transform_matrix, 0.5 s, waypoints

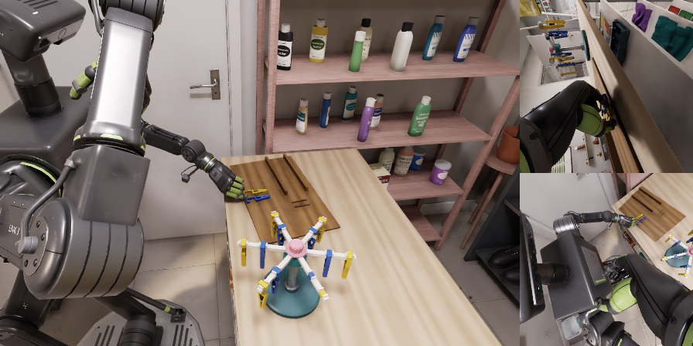R 173 -91 526, -82 1 -57, 42 68 -60, 49, tips 15 15 124, 21 79 125, 4 79 125, -12 80 122, -27 82 110. L 410 279 21, 77 21 -60, -26 97 1, 14, tips 15 -26 125, 15 -67 125, 7 -43 74, -10 -40 66, -22 -39 59. Base. Camera 437 -623 759, 3 81 -59, 100 -2 2
right matrix: -0.377 0.421 -0.825 0.173 0.736 0.677 0.009 -0.091 0.563 -0.603 -0.566 0.526; gripper: 0.049; thumb: 0.015 0.015 0.124; index: 0.021 0.079 0.125; middle: 0.004 0.079 0.125; ring: -0.012 0.080 0.122; little: -0.027 0.082 0.110
left matrix: -0.578 -0.256 0.775 0.410 -0.145 0.966 0.212 0.279 -0.803 0.010 -0.596 0.021; gripper: 0.014; thumb: 0.015 -0.026 0.125; index: 0.015 -0.067 0.125; middle: 0.007 -0.043 0.074; ring: -0.010 -0.040 0.066; little: -0.022 -0.039 0.059
base: 0.000 0.000 0.000

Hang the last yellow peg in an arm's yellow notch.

right matrix: -0.378 0.422 -0.824 0.173 0.735 0.678 0.010 -0.091 0.563 -0.602 -0.566 0.526; gripper: 0.050; index: 0.021 0.080 0.125; ring: -0.012 0.079 0.122
left matrix: -0.578 -0.257 0.775 0.411 -0.146 0.966 0.212 0.278 -0.803 0.010 -0.596 0.019; gripper: 0.006; thumb: 0.015 -0.032 0.125; index: 0.015 -0.063 0.125; ring: -0.010 -0.041 0.065; little: -0.021 -0.039 0.059
